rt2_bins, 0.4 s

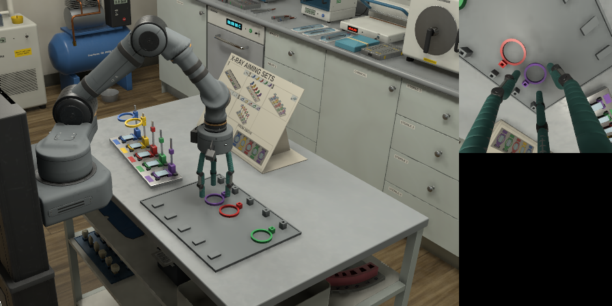R 468 -85 47, 0 0 -100, -100 2 0, 70. Base. Camera -405 -1285 951, 54 70 -47, 80 -60 2

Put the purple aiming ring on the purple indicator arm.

0 128 128 127 128 128 128 115 128 128 128
